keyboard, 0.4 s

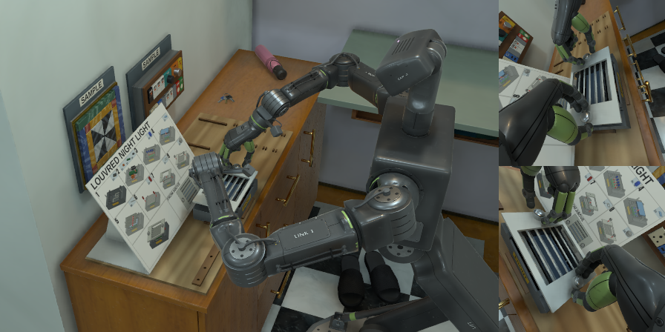R -19 1085 1432, -3 100 0, -98 -3 -19, 26, tips 14 26 124, 24 68 125, 6 68 125, -10 41 59, -22 39 54. L -77 1082 1277, -1 100 4, 3 4 -100, 28, tips 15 -26 124, 24 -68 125, 6 -68 125, -10 -41 63, -21 -39 58. Base. Camera 1181, 1 61 80, 100 -2 0

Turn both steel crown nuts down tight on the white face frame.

R> a1 w1 q32 z2 index 0 1 1 middle 1 1 1 ring 0 0 2 little 0 0 4 L> d1 q32 ring 0 0 2 little 0 0 1
